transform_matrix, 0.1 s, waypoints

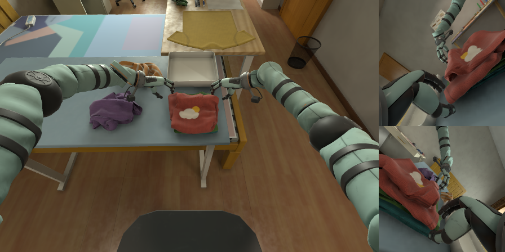R 629 -123 847, 10 33 -94, 29 89 34, 39, tips 12 13 104, 18 65 106, 4 65 105. L 634 98 850, 11 -33 -94, -30 89 -34, 40, tips 12 -13 105, 18 -65 105, 3 -66 105. Base. Head 0 50. Camera 128 0 1371, 55 0 -83, 0 -100 0
right matrix: -0.952 0.289 0.104 0.629 0.307 0.894 0.326 -0.123 0.001 0.342 -0.940 0.847; gripper: 0.039; thumb: 0.012 0.013 0.104; index: 0.018 0.065 0.106; middle: 0.004 0.065 0.105
left matrix: -0.947 -0.301 0.108 0.634 -0.320 0.890 -0.325 0.098 0.002 -0.343 -0.939 0.850; gripper: 0.040; thumb: 0.012 -0.013 0.105; index: 0.018 -0.065 0.105; middle: 0.003 -0.066 0.105
base: 0.000 0.000 0.000
head: 0.001 0.874

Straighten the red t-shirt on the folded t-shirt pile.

right matrix: -0.952 0.287 0.103 0.629 0.305 0.896 0.324 -0.122 0.001 0.340 -0.941 0.835; thumb: 0.013 0.013 0.104
left matrix: -0.948 -0.300 0.109 0.634 -0.319 0.891 -0.324 0.098 0.000 -0.342 -0.940 0.838; gripper: 0.039; index: 0.018 -0.066 0.105
head: 0.003 0.871
